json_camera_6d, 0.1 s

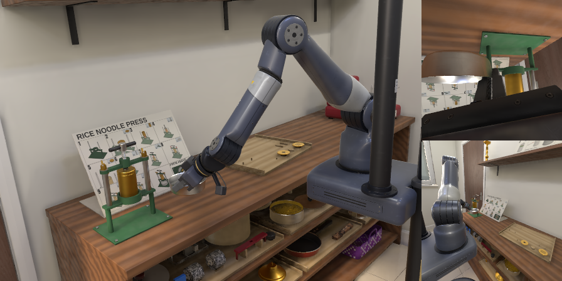R -99 138 1177, -62 51 60, -41 45 -79, 6. Base. Camera 597, -7 -95 -29
{"arm": {"position": [-0.099, 0.138, 1.177], "rotation": [0.674, 0.735, 0.072, -0.407, 0.452, -0.794], "gripper": 0.006}, "base": [0.000, 0.000, 0.000]}

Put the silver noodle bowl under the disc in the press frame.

{"arm": {"position": [-0.133, 0.165, 1.131], "rotation": [0.686, 0.716, 0.130, -0.320, 0.457, -0.830], "gripper": 0.000}, "base": [0.000, 0.000, 0.000]}
